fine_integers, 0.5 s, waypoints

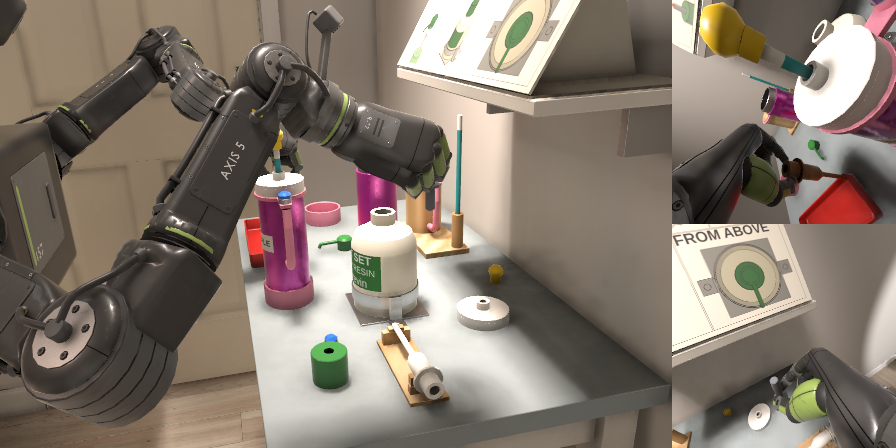R 607 -236 265, 51 54 -67, 73 -69 0, 1, tips 15 36 125, 16 57 126, 7 45 63, -10 43 55, -22 42 51. L 467 145 172, 12 46 -88, -99 8 -9, 11, tips 15 -29 124, 16 -64 125, 7 -45 63, -10 -43 56, -22 -42 51. Base. Camera 377 -855 446, 17 92 -34, 98 -20 -5
60705,-23611,26529,-23987,-10378,-10618,56,1536,3583,12476,1594,5741,12551,682,4539,6320,-1009,4330,5544,-2190,4208,5072,46668,14481,17194,-18575,19583,3610,1104,1500,-2861,12416,1563,-6438,12476,665,-4491,6260,-1012,-4321,5574,-2190,-4165,5113,0,0,0

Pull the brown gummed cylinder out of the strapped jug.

60726,-23602,26528,-23985,-10379,-10615,38,1697,4730,12141,1771,4629,12172,677,4451,6374,-1023,4361,5524,-2149,4207,5070,52629,8033,25031,-18760,18970,2942,613,1503,-3409,12263,1549,-6153,12331,665,-4391,7260,-1012,-4021,6474,-2090,-3865,5913,-3,1,1
